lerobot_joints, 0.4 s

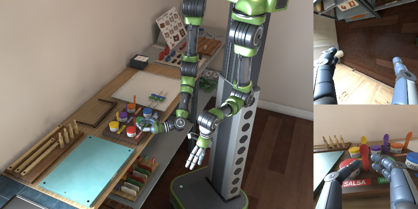R joints -49 -2 54 -104 -65 -137, 449 -152 88, 59 -80 -11, -80 -59 1, 26, tips 0 -22 145, 12 20 146, -12 22 146. L joints 26 -17 121 5 -109 6, 385 358 178, 50 24 -83, -69 -46 -55, 126, tips 0 75 145, 12 -74 147, -12 -74 147. Torso joints 828. Base. Camera 1052 1326 1305, -36 -75 -56, -90 43 0
{"right_j1.pos": -48.8, "right_j2.pos": -1.9, "right_j3.pos": 54.2, "right_j4.pos": -103.5, "right_j5.pos": -64.9, "right_j6.pos": -136.6, "right_grip.pos": 20, "right_thumb_x.pos": 0.0, "right_thumb_y.pos": -21.6, "right_thumb_z.pos": 145.4, "right_index_x.pos": 11.5, "right_index_y.pos": 20.3, "right_index_z.pos": 146.2, "right_middle_x.pos": -11.5, "right_middle_y.pos": 21.9, "right_middle_z.pos": 146.3, "left_j1.pos": 25.8, "left_j2.pos": -17.1, "left_j3.pos": 120.5, "left_j4.pos": 4.8, "left_j5.pos": -109.3, "left_j6.pos": 6.4, "left_grip.pos": 100, "left_thumb_x.pos": 0.0, "left_thumb_y.pos": 75.2, "left_thumb_z.pos": 145.4, "left_index_x.pos": 11.5, "left_index_y.pos": -74.1, "left_index_z.pos": 146.5, "left_middle_x.pos": -11.5, "left_middle_y.pos": -74.1, "left_middle_z.pos": 146.5, "t1.pos": 827.7, "forward.pos": 0.0, "left.pos": 0.0, "turn_left.pos": 0.0}

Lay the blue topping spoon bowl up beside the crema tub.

{"right_j1.pos": -50.3, "right_j2.pos": -7.6, "right_j3.pos": 70.4, "right_j4.pos": -97.9, "right_j5.pos": -64.6, "right_j6.pos": -147.7, "right_grip.pos": 20, "right_thumb_x.pos": 0.0, "right_thumb_y.pos": -21.0, "right_thumb_z.pos": 145.3, "right_index_x.pos": 11.5, "right_index_y.pos": 19.7, "right_index_z.pos": 146.5, "right_middle_x.pos": -11.5, "right_middle_y.pos": 21.0, "right_middle_z.pos": 146.3, "left_j1.pos": 25.9, "left_j2.pos": -17.1, "left_j3.pos": 120.5, "left_j4.pos": 4.8, "left_j5.pos": -109.2, "left_j6.pos": 6.4, "left_grip.pos": 100, "left_thumb_x.pos": 0.0, "left_thumb_y.pos": 75.2, "left_thumb_z.pos": 145.4, "left_index_x.pos": 11.5, "left_index_y.pos": -74.1, "left_index_z.pos": 146.5, "left_middle_x.pos": -11.5, "left_middle_y.pos": -74.1, "left_middle_z.pos": 146.5, "t1.pos": 827.7, "forward.pos": 0.1, "left.pos": 0.0, "turn_left.pos": 0.0}
